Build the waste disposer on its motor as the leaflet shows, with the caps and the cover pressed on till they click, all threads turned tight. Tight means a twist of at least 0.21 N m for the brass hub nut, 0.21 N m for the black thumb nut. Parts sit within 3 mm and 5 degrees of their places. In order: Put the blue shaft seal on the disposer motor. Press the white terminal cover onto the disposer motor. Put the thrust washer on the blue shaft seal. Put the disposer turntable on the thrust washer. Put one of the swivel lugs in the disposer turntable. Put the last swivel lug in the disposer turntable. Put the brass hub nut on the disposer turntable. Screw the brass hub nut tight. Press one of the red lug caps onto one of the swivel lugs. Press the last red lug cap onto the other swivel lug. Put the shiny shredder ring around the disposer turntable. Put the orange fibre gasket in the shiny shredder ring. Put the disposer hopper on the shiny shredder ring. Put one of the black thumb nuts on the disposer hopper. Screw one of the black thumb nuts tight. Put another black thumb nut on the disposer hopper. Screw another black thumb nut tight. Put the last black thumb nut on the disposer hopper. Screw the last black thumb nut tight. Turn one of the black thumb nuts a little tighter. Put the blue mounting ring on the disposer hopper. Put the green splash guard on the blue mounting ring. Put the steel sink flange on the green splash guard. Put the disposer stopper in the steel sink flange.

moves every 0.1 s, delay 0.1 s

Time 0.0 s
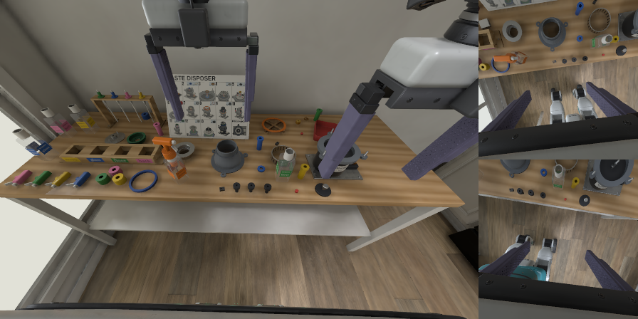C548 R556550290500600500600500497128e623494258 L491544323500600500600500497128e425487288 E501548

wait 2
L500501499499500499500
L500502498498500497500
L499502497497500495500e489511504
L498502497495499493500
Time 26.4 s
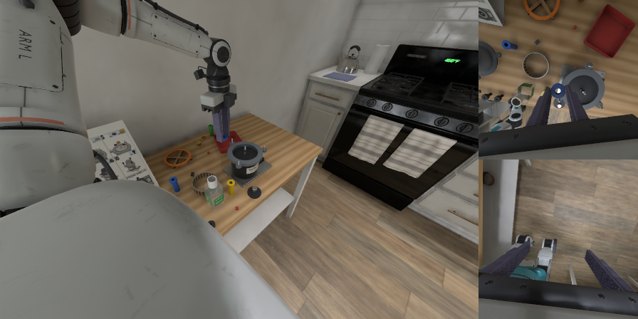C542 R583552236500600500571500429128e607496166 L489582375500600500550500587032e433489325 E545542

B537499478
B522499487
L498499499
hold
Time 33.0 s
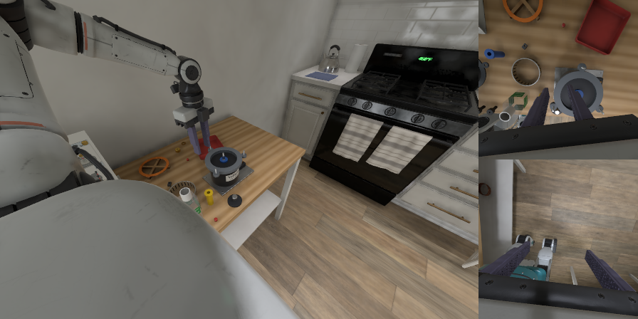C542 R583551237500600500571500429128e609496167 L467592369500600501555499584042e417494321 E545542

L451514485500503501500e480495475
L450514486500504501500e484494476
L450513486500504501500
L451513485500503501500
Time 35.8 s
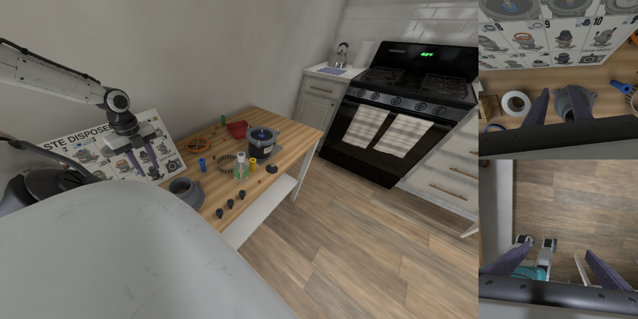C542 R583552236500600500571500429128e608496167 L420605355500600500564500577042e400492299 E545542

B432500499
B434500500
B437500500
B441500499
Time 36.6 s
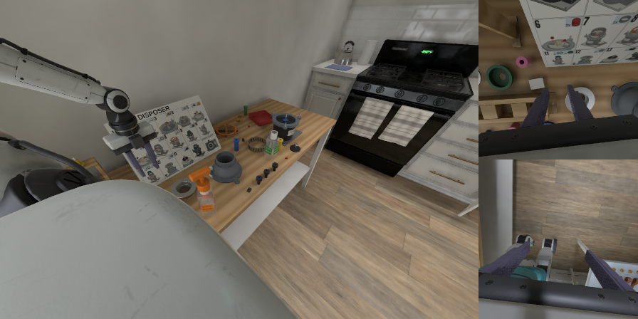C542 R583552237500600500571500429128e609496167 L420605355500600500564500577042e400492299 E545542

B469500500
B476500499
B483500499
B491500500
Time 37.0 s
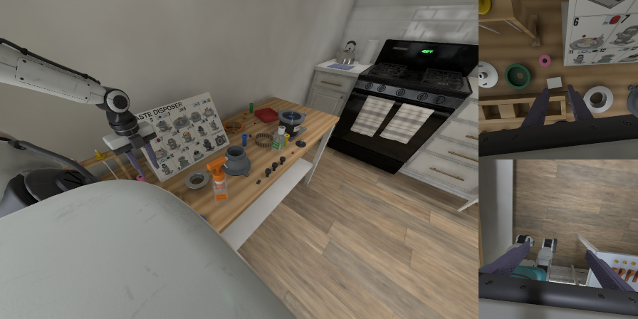C542 R583552237500600500571500429128e609496167 L420605355500600500564500577042e401492299 E545542

hold
hold
hold
hold
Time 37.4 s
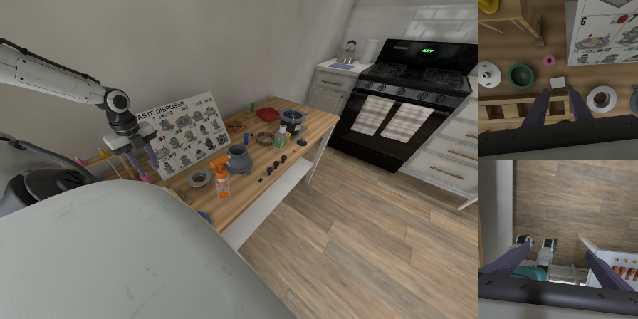C542 R583552236500600500571500429128e608496167 L420605355500600500564500577042e400492299 E545542

hold
hold
hold
L500507498500499500523
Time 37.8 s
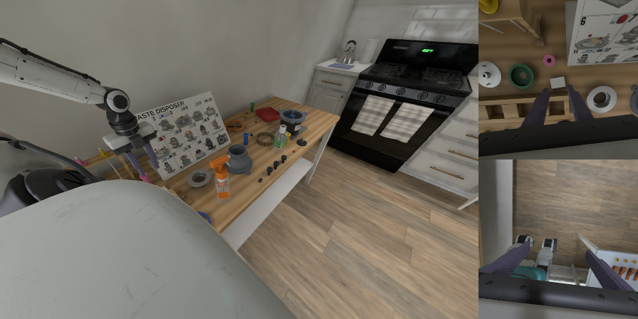C542 R583552237500600500571500429128e608496167 L420605355500600500564500577042e400492299 E545542

L501516497
L501527497500498500500
L501534497
L500530498
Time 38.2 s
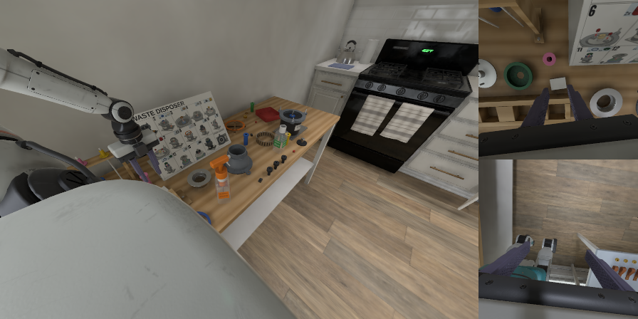C542 R583552237500600500571500429128e608496167 L420614354500600500562500578046e400494302 E545542

L500520499
L500510500
hold
hold
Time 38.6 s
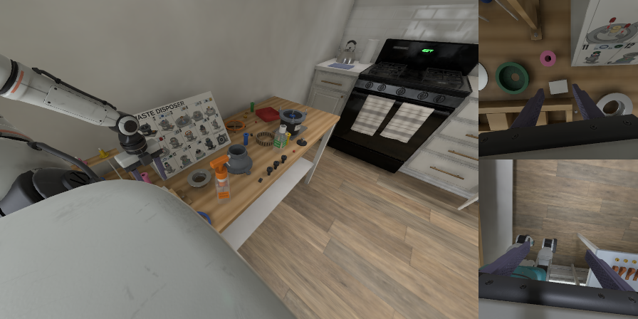C542 R583552237500600500571500429128e608496167 L421622354500600500562500578065e401499307 E545542

hold
L500504500
L500511500
L500519500
L500524500
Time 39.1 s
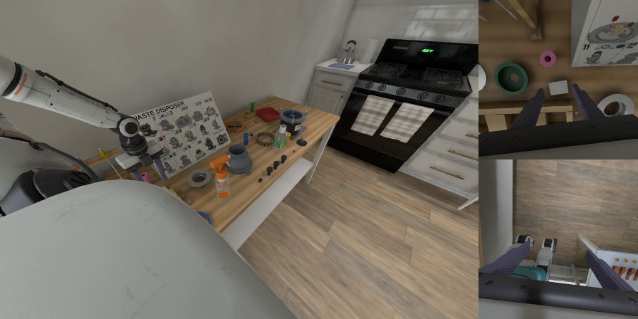C542 R583552237500600500571500429128e608496167 L420624354500600500562500578065e401500309 E545542

L500524500
L500521500
L500515499
L499508500
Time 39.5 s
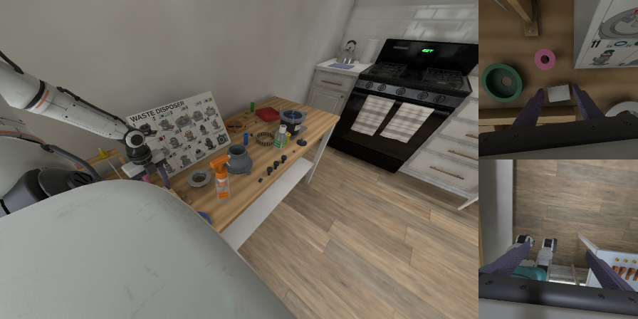C542 R583552237500600500571500429128e608496167 L421634354500600500562500578065e401506314 E545542

hold
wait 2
L500500500500500500460
L500500500500500500460
L500500500500500500460
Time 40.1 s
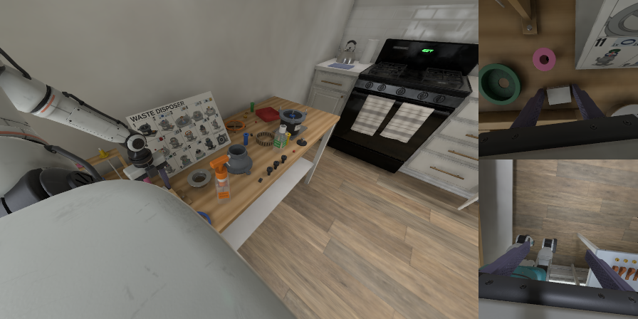C542 R583552237500600500571500429128e608496167 L420636354500600500562500578065e401508315 E545542

hold
L500500500500500500460
L500500500500500500490
L500497500500500500490
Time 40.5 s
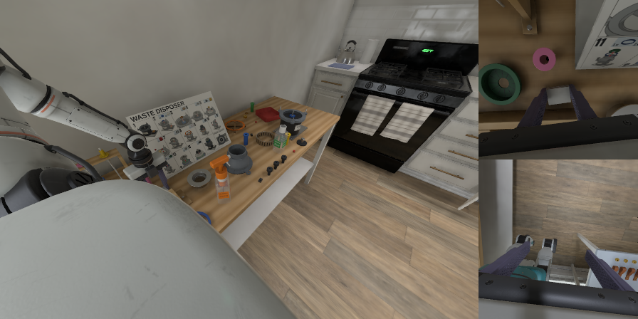C542 R583552237500600500571500429128e608496167 L420636354500600500562500578050e401508315 E545542

L500493500500500500490
L501484500
L501472500
L500460500
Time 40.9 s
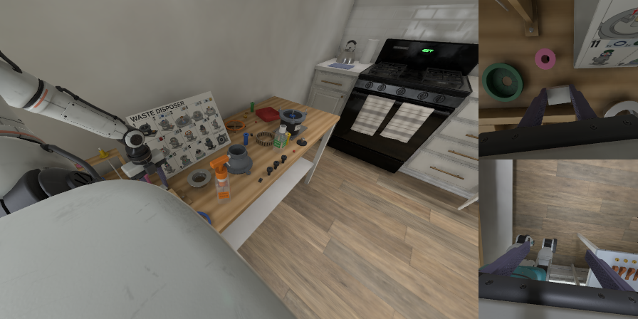C542 R583552237500600500571500429128e609496167 L420631354500600500562500578050e401505313 E545542

L500453500
L502452500500502500500
L507454502499505500500
L516460505499512500500
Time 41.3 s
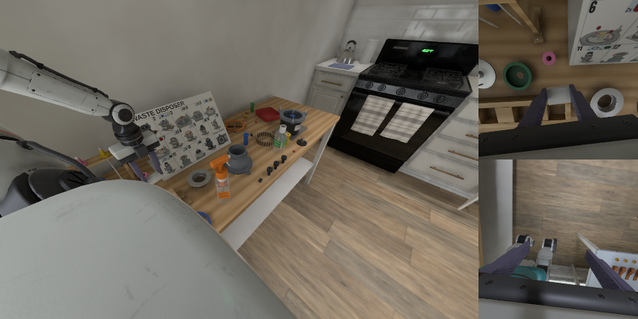C542 R583552237500600500571500429128e608496167 L421611354499600501564500577050e401494302 E545542

L529469510500522500500
L538476513500529500500
L542479514499532500500
L544479515500533500500
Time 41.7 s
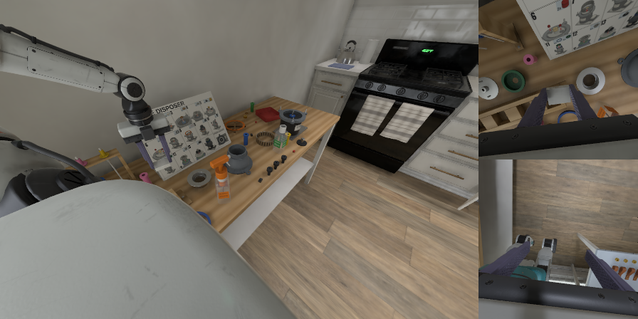C542 R583552237500600500571500429128e608496167 L435597358499600500587501550050e401493301 E545542

L544479515500533499500
L544479515500533499500e508516526
L544479515500533500500
L544480514500533500500
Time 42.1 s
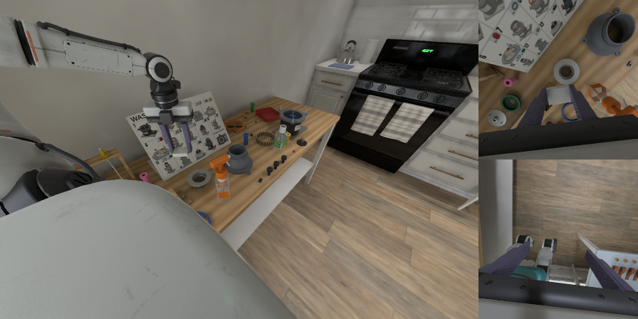C542 R583552237500600500571500429128e609496167 L454587365499600500600501500050e403499311 E545542

L542480515501532499500e518515528
L540479515501531499500e526499523
L541478515501531499500e533486519
L540481513500529499500
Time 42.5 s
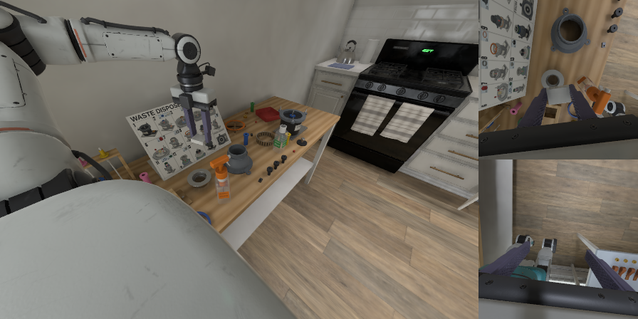C542 R583551237500600500571500429128e609496167 L470579370499600500591501458050e412504324 E545542

L531486509500522499500
L519492506501513499500
L508496503501506499500
L502499501
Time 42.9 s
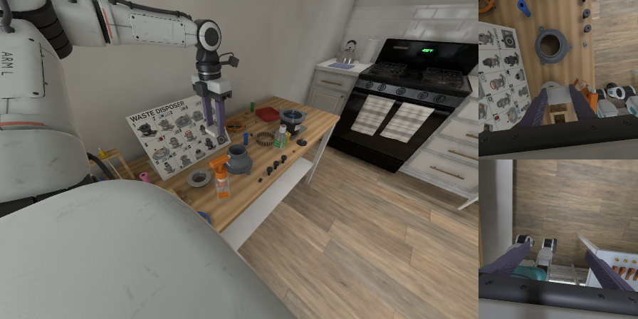C542 R583552237500600500571500429128e608496167 L484573375500600501571501430050e424498329 E545542

hold
hold
B501500500
B505500500
B512500500
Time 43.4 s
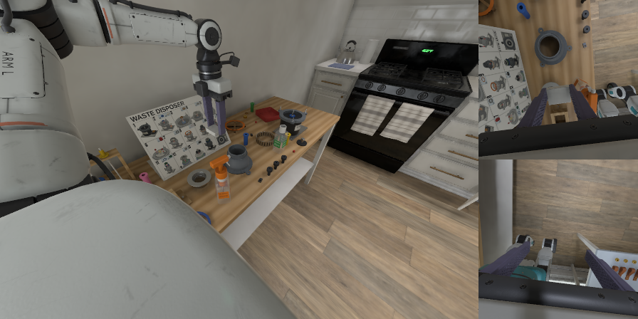C542 R583551237500600500571500429128e608496167 L484573375500600501571500429050e425498329 E545542

B519500500
B525500500
B531500500
B537500500
